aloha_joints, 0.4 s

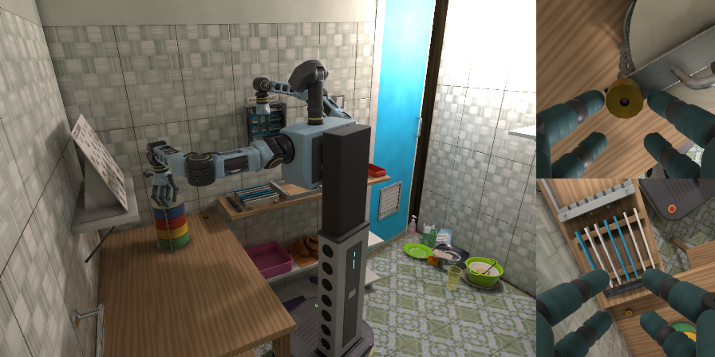R joints 118 19 -85 91 -63 103 112, 404 -20 450, -1 0 -100, -80 60 1, 22, tips 19 -19 131, 19 19 131, -19 19 131, -19 -19 131. L joints 40 91 -37 94 91 -92 121, 403 523 257, 0 0 -100, 46 -89 0, 30, tips 19 23 131, 19 -23 131, -19 -23 131, -19 23 131. Torso joints 754. Base. Camera -806 987 817, 71 -60 -37, -66 -75 -5
[0.691, 1.588, -0.654, 1.636, 1.586, -1.607, 2.106, 0.27, 0.019, 0.023, 0.131, 0.019, -0.023, 0.131, -0.019, -0.023, 0.131, -0.019, 0.023, 0.131, 2.055, 0.338, -1.479, 1.585, -1.095, 1.798, 1.962, 0.20, 0.019, -0.019, 0.131, 0.019, 0.019, 0.131, -0.019, 0.019, 0.131, -0.019, -0.019, 0.131, 0.754, 0.000, 0.000, 0.000]

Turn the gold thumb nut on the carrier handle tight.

[0.692, 1.586, -0.653, 1.636, 1.586, -1.609, 2.136, 0.20, 0.019, 0.019, 0.131, 0.019, -0.018, 0.131, -0.019, -0.018, 0.131, -0.019, 0.018, 0.131, 2.055, 0.338, -1.479, 1.585, -1.095, 1.798, 1.962, 0.20, 0.019, -0.020, 0.131, 0.019, 0.019, 0.131, -0.019, 0.019, 0.131, -0.019, -0.020, 0.131, 0.754, 0.000, 0.000, 0.000]
